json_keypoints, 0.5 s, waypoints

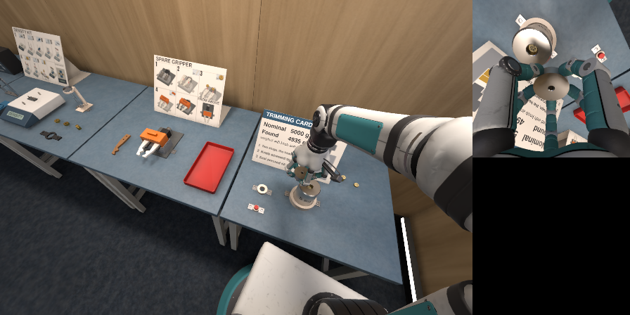R 424 196 186, 1 1 -100, -2 100 1, 48, tips 0 -31 146, 30 -10 146, 19 26 146, -19 26 146, -30 -10 146. Base. Camera 6 224 750, 52 29 -80, 49 -87 0
{"arm": {"points": [423.2, 194.2, 306.4, 425.0, 161.7, 186.0, 423.4, 229.3, 186.8], "thumb": [0.0, -31.4, 145.7], "index": [29.7, -9.8, 145.6], "middle": [19.2, 25.8, 145.8], "ring": [-18.8, 25.8, 145.8], "little": [-30.1, -9.6, 146.0]}, "base": [0.0, 0.0, 0.000]}

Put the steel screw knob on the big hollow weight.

{"arm": {"points": [436.3, 146.6, 313.2, 442.5, 121.2, 193.1, 432.6, 172.9, 193.2], "thumb": [0.0, -17.4, 139.9], "index": [10.8, -3.8, 136.6], "middle": [5.2, 9.8, 135.8], "ring": [-5.9, 8.5, 136.0], "little": [-9.6, -3.1, 136.3]}, "base": [0.1, 0.1, 0.000]}
